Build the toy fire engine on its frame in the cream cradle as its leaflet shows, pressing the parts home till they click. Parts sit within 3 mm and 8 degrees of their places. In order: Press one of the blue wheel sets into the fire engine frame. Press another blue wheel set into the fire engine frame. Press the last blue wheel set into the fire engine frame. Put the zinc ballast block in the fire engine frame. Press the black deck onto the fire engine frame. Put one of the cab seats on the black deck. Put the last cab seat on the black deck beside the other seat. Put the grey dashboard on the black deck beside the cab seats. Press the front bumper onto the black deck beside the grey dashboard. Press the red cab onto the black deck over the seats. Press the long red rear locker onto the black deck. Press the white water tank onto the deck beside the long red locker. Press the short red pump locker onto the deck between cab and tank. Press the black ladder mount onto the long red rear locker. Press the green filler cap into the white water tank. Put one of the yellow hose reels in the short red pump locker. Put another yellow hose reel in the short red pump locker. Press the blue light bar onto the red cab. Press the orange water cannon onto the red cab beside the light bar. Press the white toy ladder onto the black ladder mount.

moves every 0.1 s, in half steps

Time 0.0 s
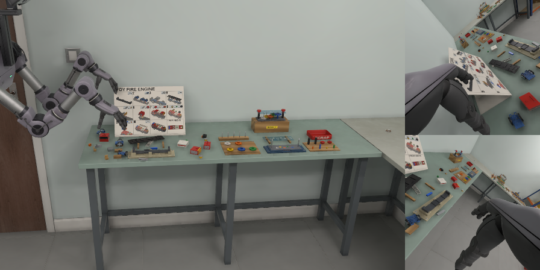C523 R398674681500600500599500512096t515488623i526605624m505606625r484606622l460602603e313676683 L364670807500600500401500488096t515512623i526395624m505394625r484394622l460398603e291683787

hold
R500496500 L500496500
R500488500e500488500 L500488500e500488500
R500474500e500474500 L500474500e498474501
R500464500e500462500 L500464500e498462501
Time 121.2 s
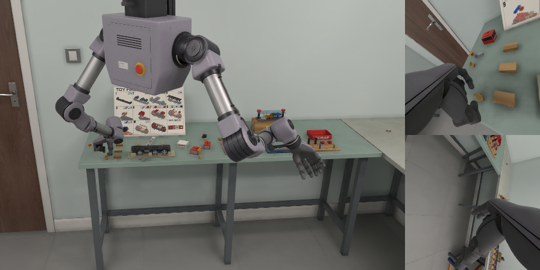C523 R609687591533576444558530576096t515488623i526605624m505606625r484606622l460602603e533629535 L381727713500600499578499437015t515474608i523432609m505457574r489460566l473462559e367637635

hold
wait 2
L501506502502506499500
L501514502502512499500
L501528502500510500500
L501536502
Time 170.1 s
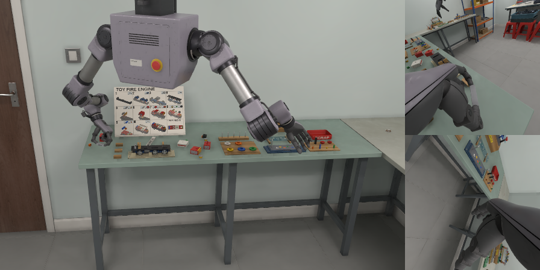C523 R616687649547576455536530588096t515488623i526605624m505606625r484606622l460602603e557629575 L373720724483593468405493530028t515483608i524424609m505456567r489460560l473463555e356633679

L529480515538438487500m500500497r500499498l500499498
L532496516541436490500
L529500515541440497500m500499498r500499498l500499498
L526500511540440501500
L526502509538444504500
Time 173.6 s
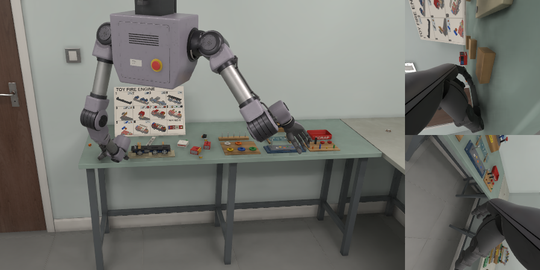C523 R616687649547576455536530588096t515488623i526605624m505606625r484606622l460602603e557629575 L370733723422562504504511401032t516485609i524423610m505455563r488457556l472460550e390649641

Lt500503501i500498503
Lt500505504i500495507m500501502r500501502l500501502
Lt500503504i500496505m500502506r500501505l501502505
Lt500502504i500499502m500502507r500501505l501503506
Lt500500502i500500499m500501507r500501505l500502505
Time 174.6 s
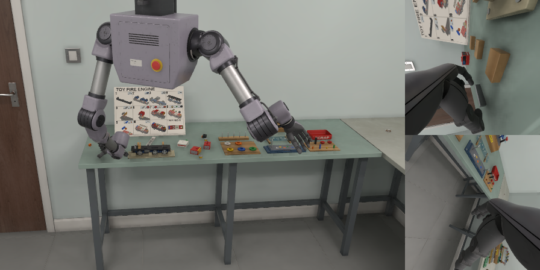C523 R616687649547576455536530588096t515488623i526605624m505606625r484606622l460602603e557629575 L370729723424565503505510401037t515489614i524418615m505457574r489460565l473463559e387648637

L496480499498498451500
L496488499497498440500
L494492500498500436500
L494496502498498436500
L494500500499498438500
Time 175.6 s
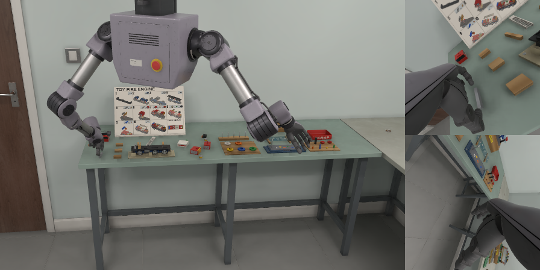C523 R616687649547576455536530588096t515488623i526605624m505606625r484606622l460602603e557629575 L371729722500600500511500401037t515489614i524418615m505457574r489460566l473462559e360633634

L500502500
hold
hold
hold
hold
L500510500500502500500
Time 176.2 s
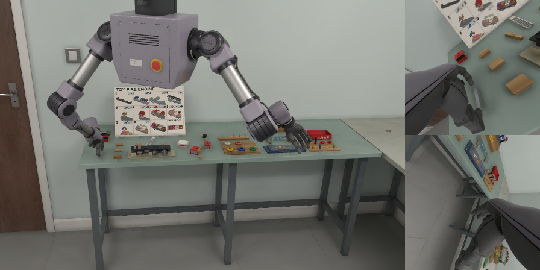C523 R616687649547576455536530588096t515488623i526605624m505606625r484606622l460602603e557629575 L371729722500600500511500401037t515489614i524418615m505457574r489460566l473462559e360633634

L500522500
L500524500500502500500
L500520500
L500512500
hold
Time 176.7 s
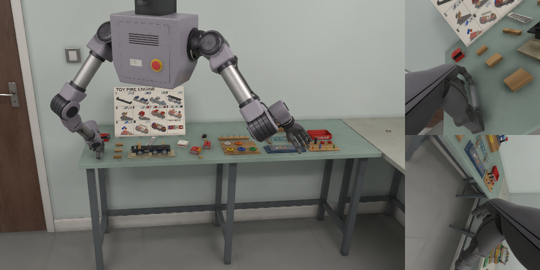C523 R616687649547576455536530588096t515488623i526605624m505606625r484606622l460602603e557629575 L371734722500600500510500400037t516489614i524419615m505457574r489460566l473462559e362635636

hold
Lt500498498i500502498
L499508498t500495495i500505495
Lt500495495i500505495
Lt500495497i500505497
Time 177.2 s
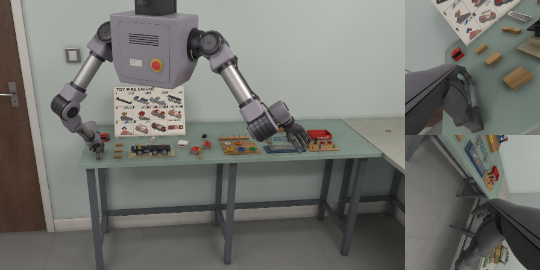C523 R616687649547576455536530588096t515488623i526605624m505606625r484606622l460602603e557629575 L370735722500600500510500400032t516486610i524422611m505457574r489460566l473462559e363636636

Lt500500501i500501500
L501498502t500498501i500503500m500500499r500500499l500500499
L501488502t500494500i499506499m500500497r500500497l500500497
L500474500t501492498i500507498
L502452499m500500497r500500497
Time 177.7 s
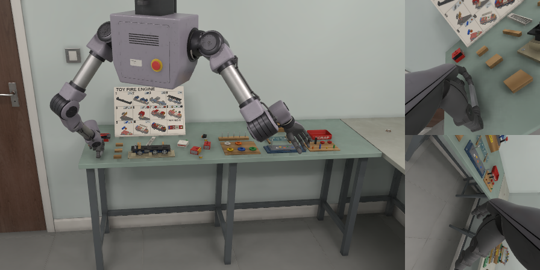C523 R616687649547576455536530588096t515488623i526605624m505606625r484606622l460602603e557629575 L371733722500600500510500400029t515484610i524424610m505457572r489460564l473462557e361634635

L513434501t501492497i500508497m500500497r500500497l500500498
L549430505500494500500m500500497l500500498
L587436506500490500500m500500497r500500497l500500498
L617462508500486500500m500500497r500499497l500499498
L630484511500486500500
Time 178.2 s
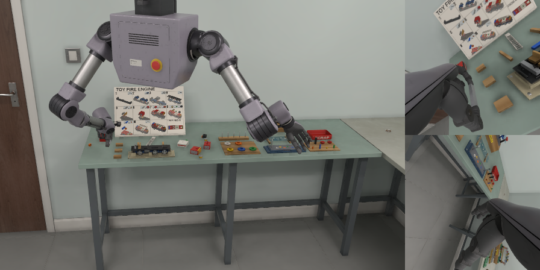C523 R615687649547576455536530588096t515488623i526605624m505606625r484606622l460602603e557629575 L387716723500600500516500401028t515483608i524424609m505457567r489459559l473462554e367635628

L626502512500486500500m500500497r500499498l500499498
L613508511500488500500
L573514506498492499500m500499498r500499498l500499498
L536518502
L511514501500498500500
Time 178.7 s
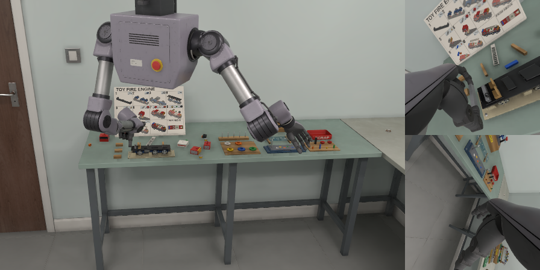C523 R616687649547576455536530588096t515488623i526605624m505606625r484606622l460602603e557629575 L411719726500600499525499403029t515483608i524424609m505456564r488458556l472461551e397646627

L506510500m500499499r500499500l500499499
L506506500
L504506501
hold
hold
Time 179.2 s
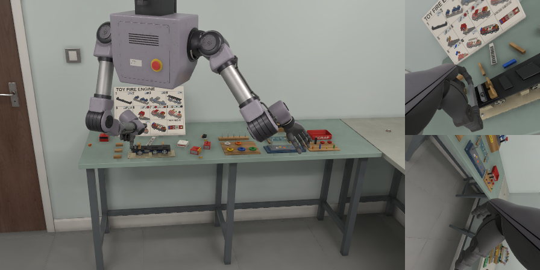C523 R616687649547576455536530588096t515488623i526605624m505606625r484606622l460602603e557629575 L412721726500600500526500403029t515483608i524424609m505455563r488457556l472460551e399647627

hold
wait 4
L499500502500498500500
L499502502
L499508502
L500512500
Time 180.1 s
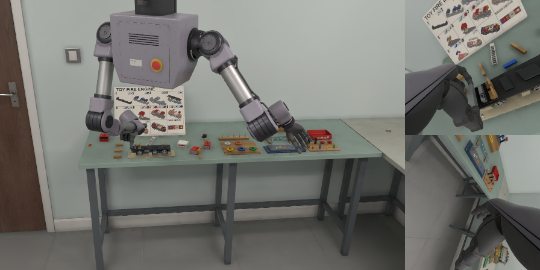C523 R616687649547576455536530588096t515488623i526605624m505606625r484606622l460602603e557629575 L412721726500600500527500404029t515483608i524424609m505455563r488457556l472460551e399647628

L500514500
L500512500
L500508500
hold
hold
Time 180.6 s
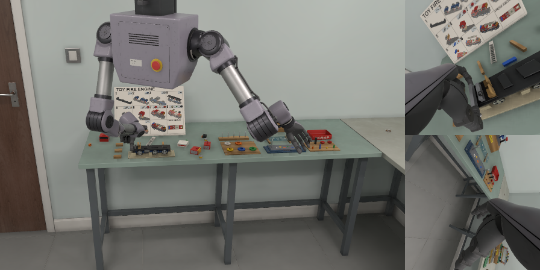C523 R616687649547576455536530588096t515488623i526605624m505606625r484606622l460602603e557629575 L412724726500600500527500404029t515483608i524424609m505455563r488457556l472460551e399647629

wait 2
Lt501496500i500504499
Lt500501500i500501500
Li500499500
hold
Lt500501500i500499501
Lt500502500i500499502
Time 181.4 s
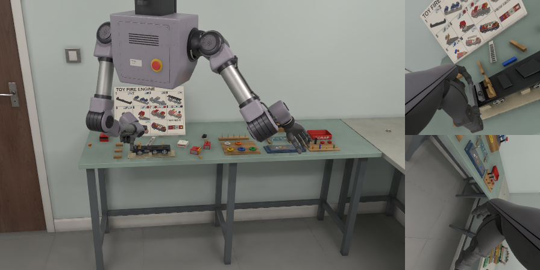C523 R616687649547576455536530588096t515488623i526605624m505606625r484606622l460602603e557629575 L412724726500600500527500404031t515485608i524422609m505455563r488457556l472460551e399647629

Lt500505504i500496507
Lt500505504i500495507
Li500498503m500501503r500501502l500501502
Lt500501502m500501507r500502506l500501504
L500498500t500499501i500501498m500502508r500503507l500501504
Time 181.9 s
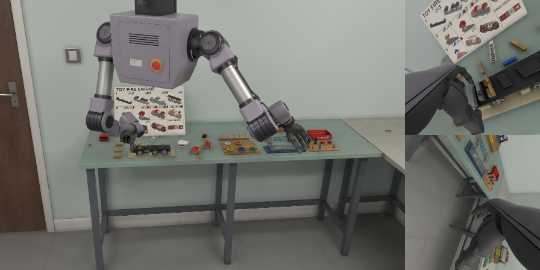C523 R616687649547576455536530588096t515488623i526605624m505606625r484606622l460602603e557629575 L412724726500600500527500404038t515490612i524419616m505456566r488458558l472461552e399647629

L500496500m500501507r500502506l500501505
L500492500m500500504r500501504l500501504
L500484500m500500503r500500503l500501504
L500482500
L500484500m500500501
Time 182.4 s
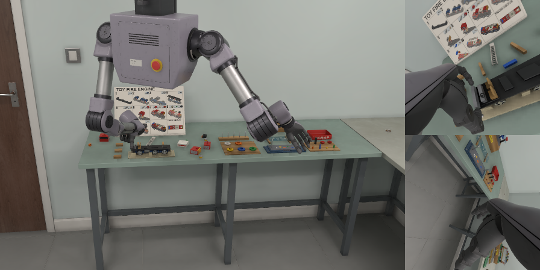C523 R616687649547576455536530588096t515488623i526605624m505606625r484606622l460602603e557629575 L412721726500600500527500404036t515489613i524419615m505457573r489460565l473462558e399647628

L500490500
hold
hold
hold
L500500500500498500500t501496495i500504495
Lt501494495i500505495
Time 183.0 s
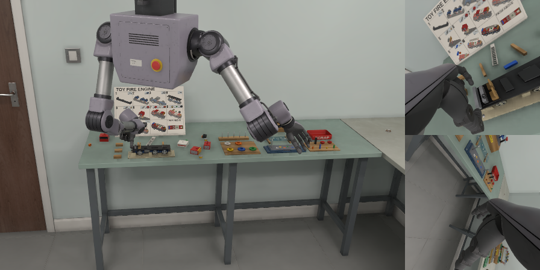C523 R616687649547576455536530588096t515488623i526605624m505606625r484606622l460602603e557629575 L412719726500600500527500404035t515488612i524420614m505457574r489460566l473462559e399647627

L500500500500496500500i499505496
L500500500500494500500t500495499i500505499
L500500500500494500500t500495500i500505500
L500502500500494500500t500494500i500505500
L500502500500492500500i500505500
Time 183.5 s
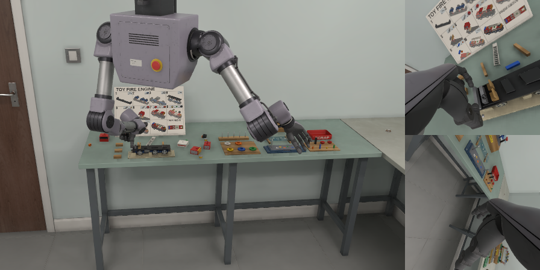C523 R616687649547576455536530588096t515488623i526605624m505606625r484606622l460602603e557629575 L412720726500600500532500405022t516479608i523428610m505457574r489460566l473462559e400647628

L500500500500490500500i500505500
L500500500500490500500t500498500i500505500
L500500500500490500500i499505500
L502500499501490502500t499498500i499505500
L502500501501488502500t499497500i499505500
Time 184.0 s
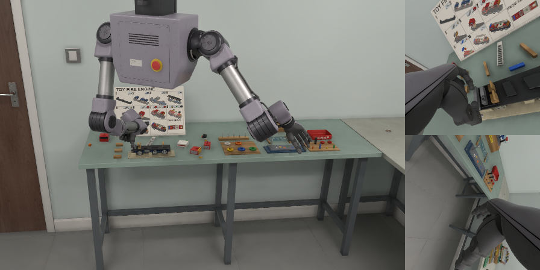C523 R616687649547576455536530588096t515488623i526605624m505606625r484606622l460602603e557629575 L412720726500600500539500408015t516476608i523435610m505457574r489460566l473462559e402647628

L502502499500488500500t500497500i500505500
L500502500500492500500t500496500i499505500
L498500501500492500500t500496500i499505500
L500500500500492500500t500496500i500505500
L500500500500494500500t500496500i500505500
